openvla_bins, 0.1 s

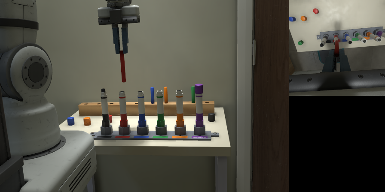R -66 -135 1018, 6 97 23, 98 -2 -18, 11. Base. Camera 353, -5 -97 -23

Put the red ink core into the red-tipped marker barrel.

128 129 127 128 128 128 18 128 128 128
